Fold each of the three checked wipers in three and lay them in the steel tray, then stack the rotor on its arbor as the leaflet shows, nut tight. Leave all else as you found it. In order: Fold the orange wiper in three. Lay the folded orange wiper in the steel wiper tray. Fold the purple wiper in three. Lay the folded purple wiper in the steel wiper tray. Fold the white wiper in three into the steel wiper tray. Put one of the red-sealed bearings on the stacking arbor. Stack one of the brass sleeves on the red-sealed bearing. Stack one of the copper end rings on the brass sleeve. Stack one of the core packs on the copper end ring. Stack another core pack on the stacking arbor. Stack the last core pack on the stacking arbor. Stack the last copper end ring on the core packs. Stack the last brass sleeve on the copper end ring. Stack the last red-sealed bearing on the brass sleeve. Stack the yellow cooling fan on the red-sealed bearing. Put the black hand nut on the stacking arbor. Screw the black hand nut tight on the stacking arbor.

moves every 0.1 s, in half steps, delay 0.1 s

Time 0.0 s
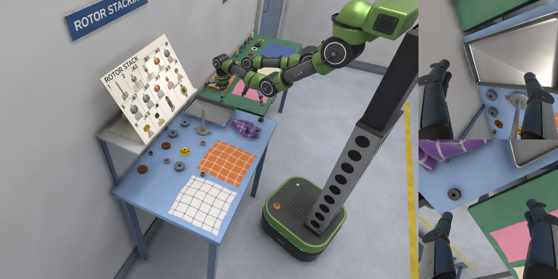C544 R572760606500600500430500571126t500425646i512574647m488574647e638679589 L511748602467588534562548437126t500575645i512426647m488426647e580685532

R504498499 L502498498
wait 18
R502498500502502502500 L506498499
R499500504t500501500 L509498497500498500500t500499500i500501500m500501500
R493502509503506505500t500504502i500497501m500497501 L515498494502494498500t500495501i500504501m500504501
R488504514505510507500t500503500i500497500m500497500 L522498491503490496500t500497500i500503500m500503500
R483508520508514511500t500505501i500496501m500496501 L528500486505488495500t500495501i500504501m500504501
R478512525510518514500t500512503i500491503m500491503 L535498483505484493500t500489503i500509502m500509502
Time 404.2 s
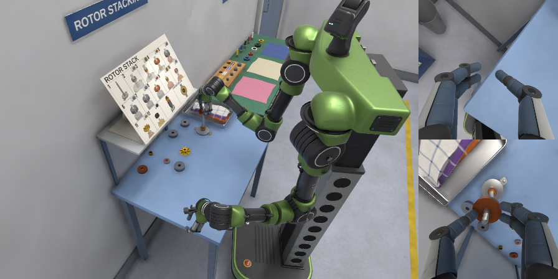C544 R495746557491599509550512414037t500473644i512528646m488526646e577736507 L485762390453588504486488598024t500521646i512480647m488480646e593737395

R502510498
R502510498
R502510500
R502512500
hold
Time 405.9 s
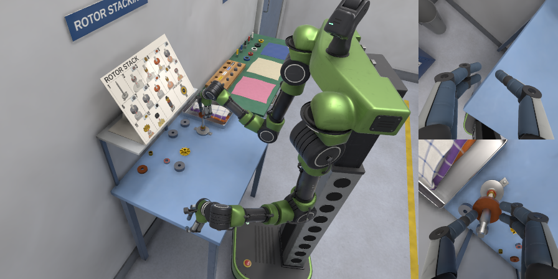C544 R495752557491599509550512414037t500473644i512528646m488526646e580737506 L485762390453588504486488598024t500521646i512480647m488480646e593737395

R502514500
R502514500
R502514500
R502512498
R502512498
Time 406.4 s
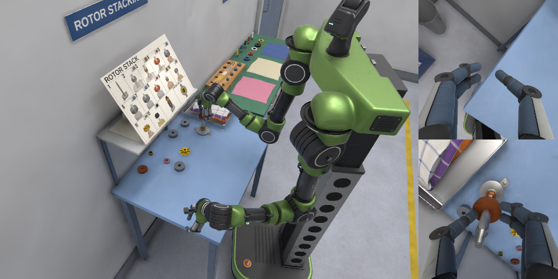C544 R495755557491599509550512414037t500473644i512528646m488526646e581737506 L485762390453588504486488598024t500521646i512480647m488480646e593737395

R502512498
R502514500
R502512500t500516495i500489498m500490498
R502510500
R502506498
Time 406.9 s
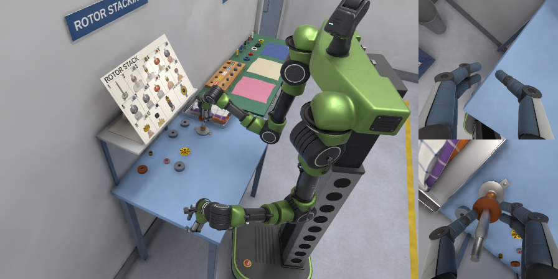C544 R495759557491599509550512414037t500473644i512528646m488527646e583737505 L485762390453588504486488598024t500521646i512480647m488480646e593737395

hold
R502500498
hold
hold
Rt500511497i500492499m500493499
Rt500503500i500498500m500498500
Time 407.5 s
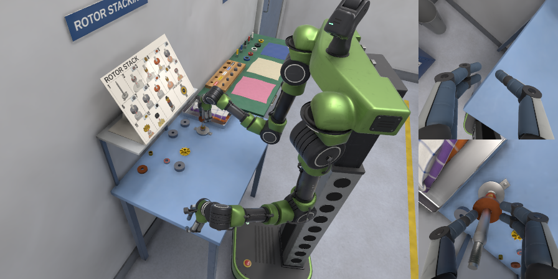C544 R495760557491599509550512414037t500473644i512528646m488527646e583737505 L485762390453588504486488598024t500521646i512480647m488480646e593737395

Rt500499500i500501500m500501500
Rt500497500i500502500m500502500
hold
R502500500t500497500m500503500
Rt500498501
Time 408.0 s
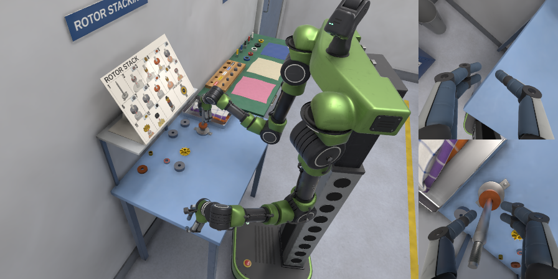C544 R495760557491599509550512414043t500470645i512530647m488530647e583737505 L485762390453588504486488598024t500521646i512480647m488480646e593737395

Rt500498501
Rt500495501i500504500m500504500
R502498498
R502496498t500495500i500505500m500505500
Rt500496500i500504500m500504500
R500496500
Ri500502500m500502500
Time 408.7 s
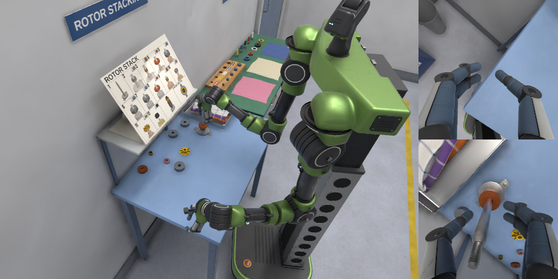C544 R495759557491599509550512414054t500464646i512535647m488535647e583737505 L485762390453588504486488598024t500521646i512480647m488480646e593737395

hold
hold
R506498501
R510496504t500498500i500502500m500501500
R519494509
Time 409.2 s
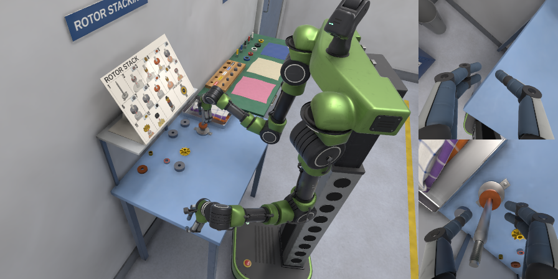C544 R495759557491599509550512414057t500462646i512537647m488537646e583737505 L485762390453588504486488598024t500521646i512480647m488480646e593737395

R526494512t500498500i500502500m500502500
R534494515m500502500
R542494515496502499500t500499500i500501500m500502500
R549494512491506503500t500499500i500501500
R558496507483512503500t500499500
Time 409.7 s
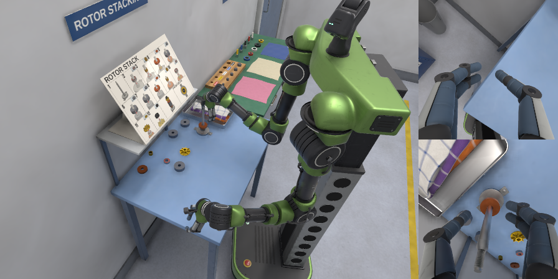C544 R501758560491599508549511414061t500460646i512539647m488539646e586737504 L485762390453588504486488598024t500521646i512480647m488480646e593737395

R561498501479516505500t500499500i500501500m500501500
R559498497477518504500
R543498497481514503500
hold
R510498498
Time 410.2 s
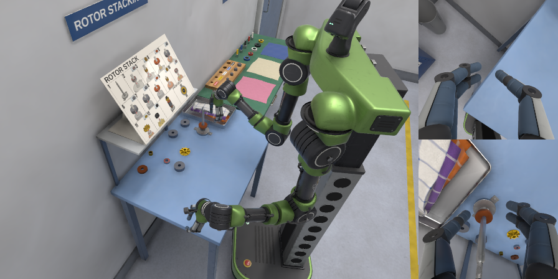C544 R511758560488599496540501408063t500459646i512539647m488539646e590737502 L485762390453588504486488598024t500521646i512480647m488480646e593737395

hold
hold
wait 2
R507502491498510502500t500499500i500501500m500501500
R511504481495520505500i500502500m500502500
R508508463494528509500
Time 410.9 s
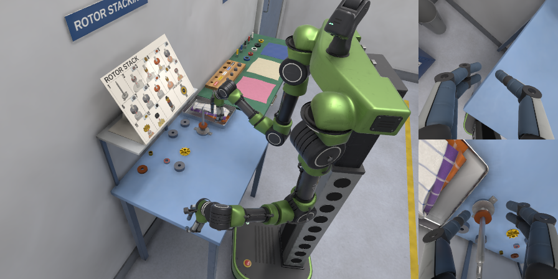C544 R512758559488599494538499408063t500459646i512539647m488540646e591737502 L485762390453588504486488598024t500521646i512480647m488480646e593737395

R500514445496532512500t500498500i500502500
R490518432496534512500
R482522424498534512500m500501500
R475522425498534512500t500499500i500501500
R471524429498534512500t500499500i500501500m500502500
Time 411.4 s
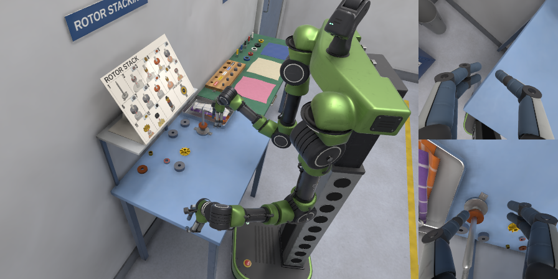C544 R511761549480598495518499402067t500457646i512541647m488541646e598737498 L485762390453588504486488598024t500521646i512480647m488480646e593737395

R464526434498534510500
R455528436500534510500t500499500i500502500
R447528441500536510500t500499500
R439528448500536512500t500498500m500501500
R439528462500534512500
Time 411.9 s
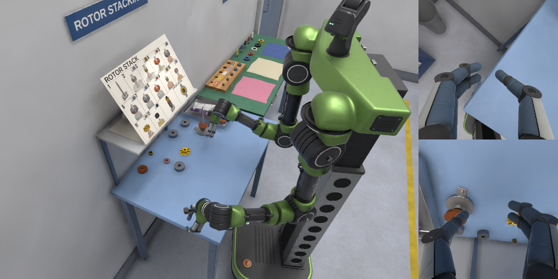C544 R503767535472596501494499400069t500456646i512543647m488543646e598737500 L485762390453588504486488598024t500521646i512480647m488480646e593737395

R443528477500534510500i500501500m500502500
R444524495501534508500t500499500
R446522510501536504500t500499500i500502500m500502500
R440520521500536502500
R435518528500536500500t500498500i500502500
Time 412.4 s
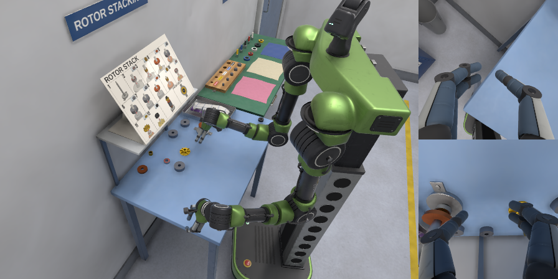C544 R491772531467594509470498405072t500455646i512544647m488544646e588737501 L485762390453588504486488598024t500521646i512480647m488480646e593737395

R430514534500536500500m500501500
R430512536500536500500m500501500
R435508542500536500500i500501500
R443504554500536502500t500499500m500501500
R454502572500536500500i500501500m500501500
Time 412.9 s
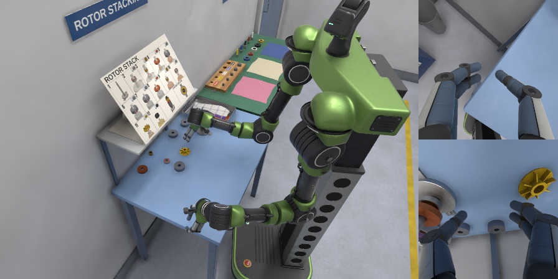C544 R477776538470594517447498415076t500453646i512546647m488545646e569735504 L484762390453588504486488598024t500521646i512480647m488480646e593737395

R464500586500534500500
R471500595500534500500
R477498598500530500500
R481498592500526500500
R487498583502520500500
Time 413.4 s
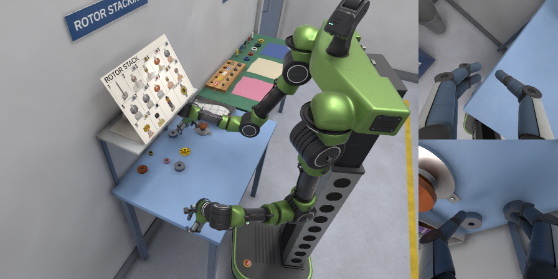C544 R469776555475594523428498431077t500452646i512546647m488546646e554729510 L485762390453588504486488598024t500521646i512480647m488480646e593737395

R491498571502514500500
R492498562502510502500
R496496550500508502500
R498498540500506500500
R500498528500504500500
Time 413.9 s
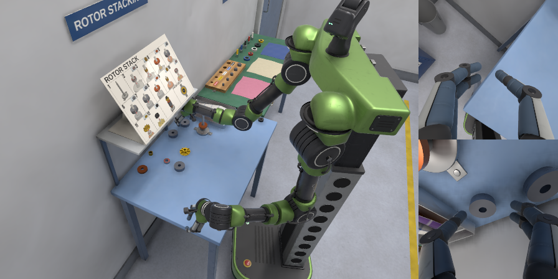C544 R466776569478594526421498439077t500452646i512546647m488546646e547725516 L485762390453588504486488598024t500521646i512480647m488480646e593737395

R501498520
hold
hold
hold
hold
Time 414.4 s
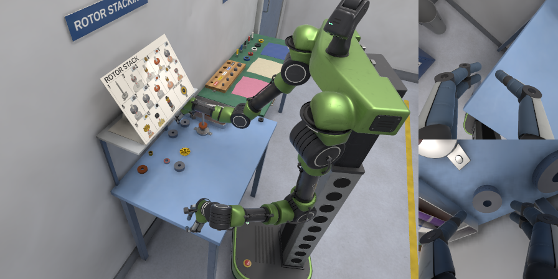C544 R466776573478594526420498440077t500452646i512546647m488546646e545723518 L485762390453588504486488598024t500521646i512480647m488480646e593737395

R502502500
R502508500500502500500m500499500
R504516501t500504500i500497500m500497500
R504520503t500503500
R504524501502500498500t500505500i500496500m500496500
R504524501t500501500i500498500m500499500
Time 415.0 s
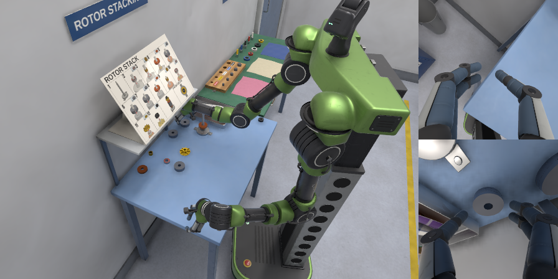C544 R466779574479594526419498441072t500455646i512544647m488544646e545723518 L485762390453588504486488598024t500521646i512480647m488480646e593737395

R502520498
R502516500
R500510500
hold
hold
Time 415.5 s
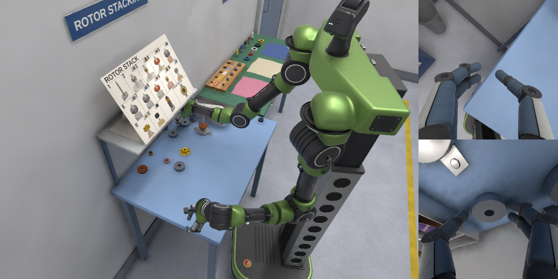C544 R466783574479594527420499441070t500456646i512543647m488543646e545723518 L485762390453588504486488598024t500521646i512480647m488480646e593737395

Rm500499500
R502498498t500505500i500496500m500496500
Rt500503500i500497500m500498500
Rt500506500i500495500m500495500
Rt500502500i500497500m500497500
Rt500505500i500496500m500496500
Rt500502500i500497500m500497500
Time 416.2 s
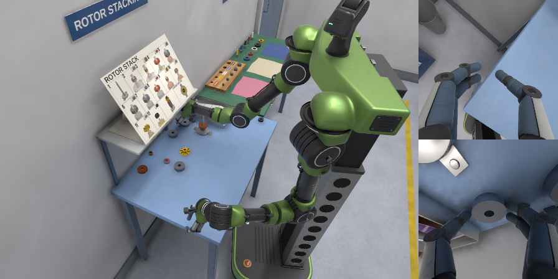C544 R466783574479594527420499441060t500461646i512538647m488538646e545723518 L485762390453588504486488598024t500521646i512480647m488480646e593737395

Rt500505499i500496500m500496500
Rt500503500
Rt500504500i500497500m500497500
Rt500509498i500492499m500494499
Rt500512497i500490498m500491498
Rt500514497i500488498m500490498
Rt500521494i500482496m500484497
Rt500522494i500481496m500483497
Rt500523493i500480495m500483496
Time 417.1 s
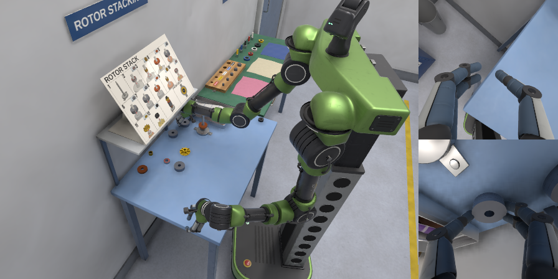C544 R466783574479594527420499441049t500468645i512535646m488533646e545723518 L485762390453588504486488598024t500521646i512480647m488480646e593737395

Rt500525492i500477495m500480495
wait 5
R502496498
hold
hold
R502494500
R502492500
R502488500
R502484498
R502482498
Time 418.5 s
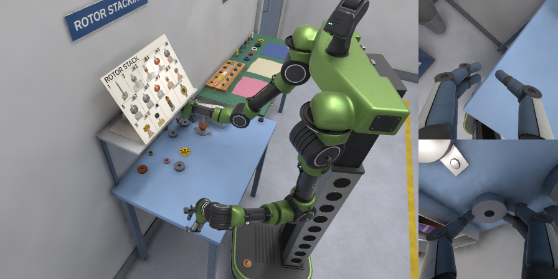C544 R466783574479594527420499441048t500468644i512535646m488532646e545723518 L484762390453588504486488598024t500521646i512480647m488480646e593737395

R502480498
R502478498
R502474498
R502470498
R502470498
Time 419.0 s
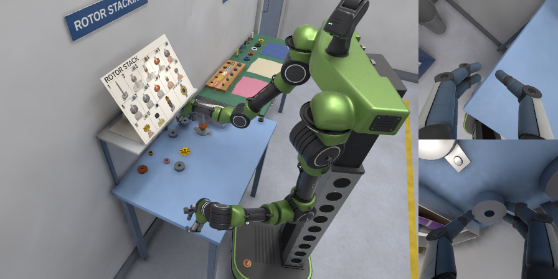C544 R467779574479594527420499441048t500468644i512535646m488532646e545723518 L484762390453588504486488598024t500521646i512480647m488480646e593737395

R502476498
hold
hold
hold
hold
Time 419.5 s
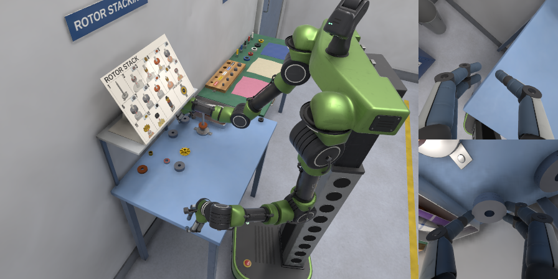C544 R467776574479594527420499441048t500468644i512535646m488532646e545723518 L484762390453588504486488598024t500521646i512480647m488480646e593737395

R501496496
R501496492
R500496486
R501496478
R503496468498498502500
R504496460
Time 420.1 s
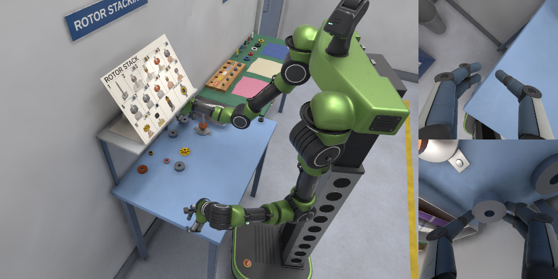C544 R466776572479594527420499441048t500468644i512535646m488532646e545723517 L484762390453588504486488598024t500521646i512480647m488480646e593737395

R508498451498496500500
R509498443498496500500
R514498435498494500500
R517496430498492500500
R522496424498484500500
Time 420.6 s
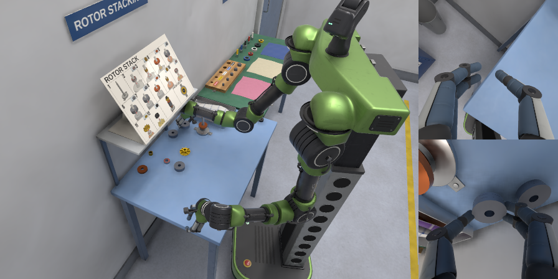C544 R468776561478594525421498438048t500468644i512535647m488532646e549726513 L484762390453588504486488598024t500521646i512480647m488480646e593737395

R525496421498476500500
R531496420498468500500
R534494422500466500500
R541494434500466500500
R547492445500466500500
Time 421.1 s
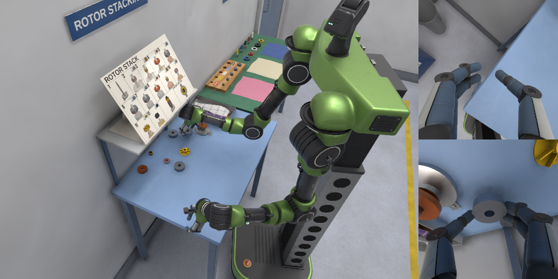C544 R473776545474594520434498425048t500468644i512535647m488532646e559731507 L485762390453588504486488598024t500521646i512480647m488480646e593737395

R553490458500464500500
R558486467500464500500
R561482471500464500500
R561476473500464500500
R558472477500464500500
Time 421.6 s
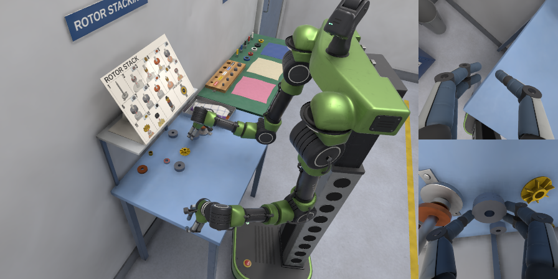C544 R484774537470595513454498411048t500468644i512535647m488532646e575736503 L485762390453588504486488598024t500521646i512480647m488480646e593737395

R556468480500464500500
R549464483500464500500
R544460489500464500500
R541452496500466500500
R540442504500468500500
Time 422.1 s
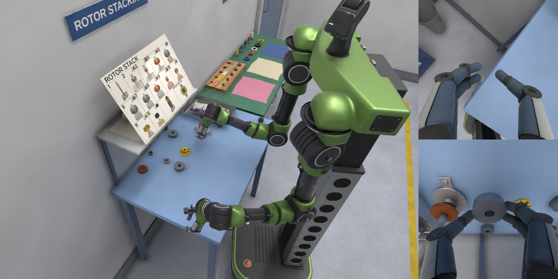C544 R494768534468595505478498402048t500468644i512535647m488532646e589737501 L485762390453588504486488598024t500521646i512480647m488480646e593737395

R539432512500470500500
R538426518500468500500
R537422524500468500500
R534422530500470500500
R527422533500470500500
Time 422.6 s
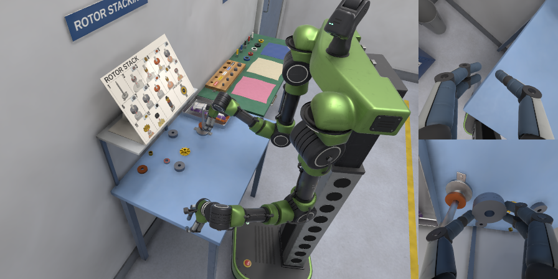C544 R501754537468595498500498400048t500468644i512535647m488532646e595737500 L485762390453588504486488598024t500521646i512480647m488480646e593737395

R520424538500470500500
R516424543500470500500
R508426550500472500500
R502438551500472500500
R494450552502474502500
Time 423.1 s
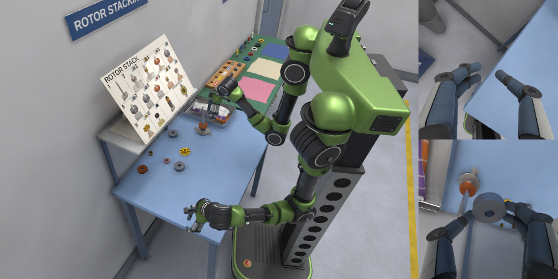C544 R504739545469595491521497402048t500468644i512535647m488532646e589737502 L484762390453588504486488598024t500521646i512480647m488480646e593737395

R484466548502480502500
R477478545502486500500
R471486540500490500500
R468492537500492500500
R469494532500494500500
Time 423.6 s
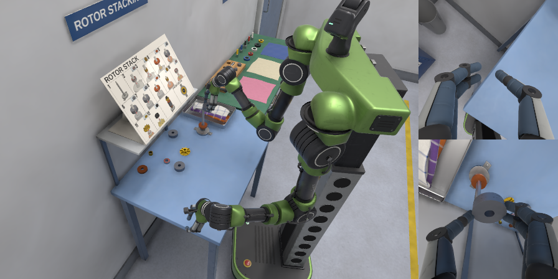C544 R500734554470595487533498406048t500468644i512535647m488532646e579736509 L485762390453588504486488598024t500521646i512480647m488480646e593737395

R474494524500494500500
R481494517
R486494512
hold
hold
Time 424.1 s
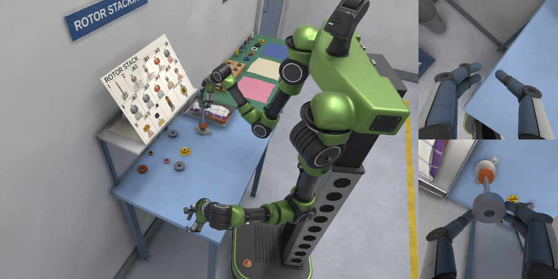C544 R495734559471595486536497407048t500468644i512535647m488532646e574735513 L485762390453588504486488598024t500521646i512480647m488480646e593737395

hold
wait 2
R502500498
R502502498
R501504496
R501504496
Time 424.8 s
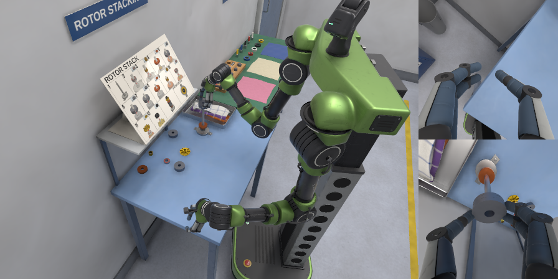C544 R494735559471595486536498407048t500468644i512535647m488532646e574735513 L485762390453588504486488598024t500521646i512480647m488480646e593737395

R501506496
R502508498
R502508498t500524493i500476494
R502510498
R502510498
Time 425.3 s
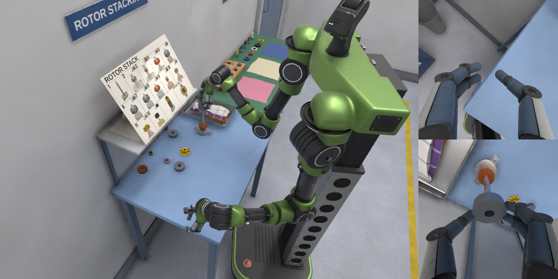C544 R494737558471595486536498407048t500468644i512535647m488532646e575735512 L484762390453588504486488598024t500521646i512480647m488480646e593737395

R502510498
R502508498
R502508500
R502508500
R502510500
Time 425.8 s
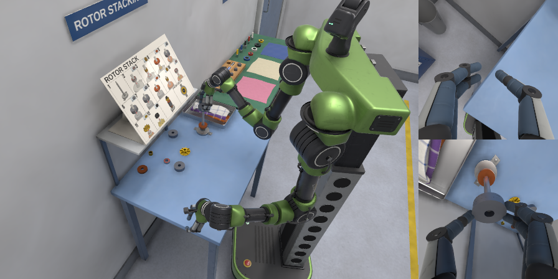C544 R494739558471595486536498407048t500468644i512535647m488532646e576735511 L485762390453588504486488598024t500521646i512480647m488480646e593737395

R502510498
R504510499
R504510499
R502510498
R502510498
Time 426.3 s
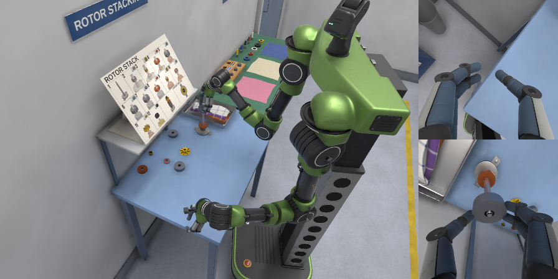C544 R494742558471595486536498407048t500468644i512535647m488532646e577736510 L485762390453588504486488598024t500521646i512480647m488480646e593737395

R502510498
R502510498
R502510498
R502510500
R502510500
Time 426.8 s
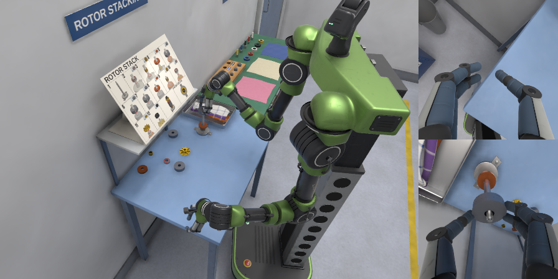C544 R494745558471595486536498407048t500468644i512535647m488532646e579736509 L485762390453588504486488598024t500521646i512480647m488480646e593737395

R502510498
R502510498
R502508498
R502508498
R502508500
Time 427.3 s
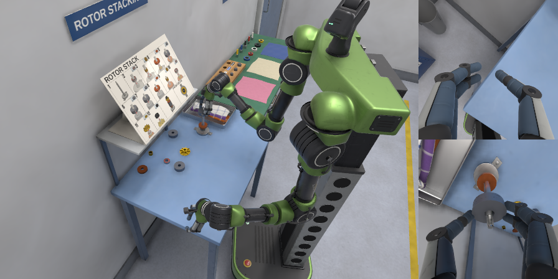C544 R494748558471595486536498407048t500468644i512535647m488532646e580736509 L485762390453588504486488598024t500521646i512480647m488480646e593737395

R502510500
R502510500
R502508498
R502506498
hold
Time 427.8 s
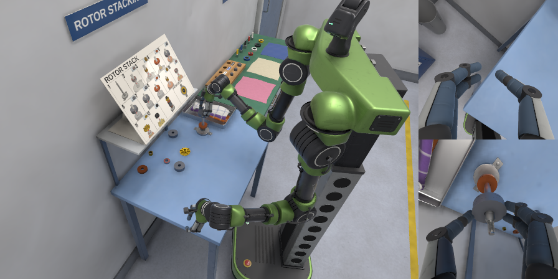C544 R494750558471595486536498407048t500468644i512535647m488532646e581736508 L485762390453588504486488598024t500521646i512480647m488480646e593737395

hold
hold
R504496499
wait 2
R502500498
R502506500
R502512500
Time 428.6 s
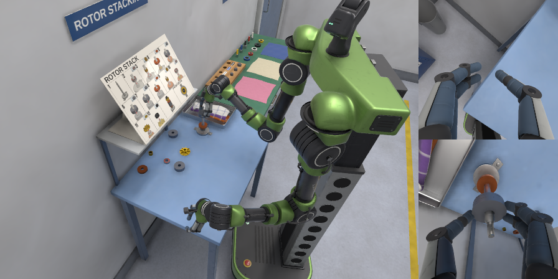C544 R494751558471595486536498407048t500468644i512535647m488532646e581737508 L485762390453588504486488598024t500521646i512480647m488480646e593737395

R502518500
R502520498
R502520498
R502522498
R502522498
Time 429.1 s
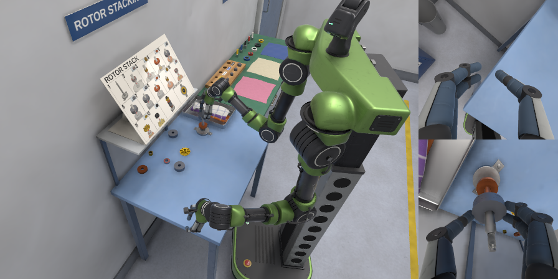C544 R494755558471595486536497407048t500468644i512535647m488532646e583737507 L485762390453588504486488598024t500521646i512480647m488480646e593737395

R502522498
R502522498
R502522500
R502518500
R502512500
